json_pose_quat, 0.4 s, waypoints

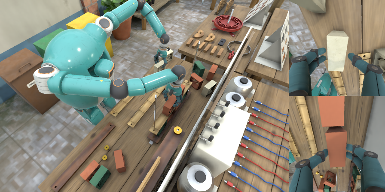R 541 45 232, -4 -5 -100, 98 -19 -3, 38, tips 0 -28 145, 12 28 147, -12 28 147. L 328 473 98, -7 -7 -100, 88 -47 -3, 56, tips 0 37 145, 12 -35 146, -12 -36 147. Base. Camera 636 -539 1049, -25 55 -80, 92 39 -3
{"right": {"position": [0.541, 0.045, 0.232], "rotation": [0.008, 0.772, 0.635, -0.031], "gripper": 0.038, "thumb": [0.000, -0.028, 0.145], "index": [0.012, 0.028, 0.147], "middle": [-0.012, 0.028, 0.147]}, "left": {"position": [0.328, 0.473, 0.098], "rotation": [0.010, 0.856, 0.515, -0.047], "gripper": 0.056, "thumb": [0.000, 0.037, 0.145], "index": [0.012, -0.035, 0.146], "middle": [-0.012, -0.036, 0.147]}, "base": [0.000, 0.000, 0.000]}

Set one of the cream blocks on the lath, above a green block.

{"right": {"position": [0.535, 0.050, 0.228], "rotation": [0.038, 0.775, 0.631, -0.021], "gripper": 0.023, "thumb": [0.000, -0.006, 0.138], "index": [0.012, 0.010, 0.142], "middle": [-0.012, 0.010, 0.142]}, "left": {"position": [0.328, 0.473, 0.099], "thumb": [0.000, 0.038, 0.145], "index": [0.012, -0.036, 0.146]}}
